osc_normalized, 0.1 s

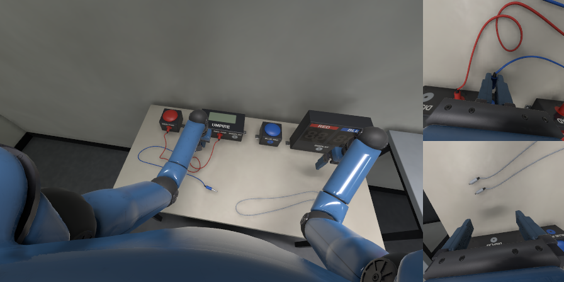R 478 -422 162, 0 0 -100, 0 100 0, 94. L 562 140 53, 6 -1 -100, 5 100 0, 13. Base. Camera 97 11 869, 51 9 -85, 17 -99 0

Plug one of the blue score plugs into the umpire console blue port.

[0.000, 0.000, 0.000, 0.000, 0.000, 0.000, -1.00, 0.032, -0.001, -0.005, 0.000, -0.005, 0.007, 0.99, 0.000, 0.000, 0.000]
